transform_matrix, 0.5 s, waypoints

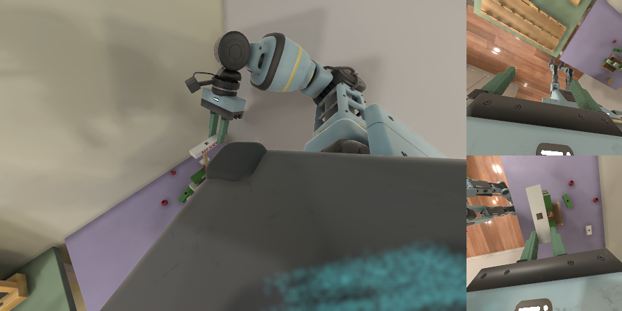R 321 -365 344, 8 30 -95, 97 -26 0, 24. L 372 344 609, 0 0 -100, 0 -100 0, 110. Base. Head -63 45. Camera 116 -72 621, 32 -63 -71, -89 -46 0
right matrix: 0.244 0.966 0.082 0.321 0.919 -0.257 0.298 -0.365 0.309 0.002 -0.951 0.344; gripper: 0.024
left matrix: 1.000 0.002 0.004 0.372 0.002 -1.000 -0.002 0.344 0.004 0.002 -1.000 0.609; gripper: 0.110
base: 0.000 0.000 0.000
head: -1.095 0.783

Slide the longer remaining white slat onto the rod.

right matrix: 0.244 0.966 0.082 0.333 0.919 -0.258 0.298 -0.368 0.310 0.003 -0.951 0.344; gripper: 0.012
left matrix: 1.000 0.002 0.003 0.371 0.002 -1.000 -0.002 0.344 0.003 0.002 -1.000 0.609
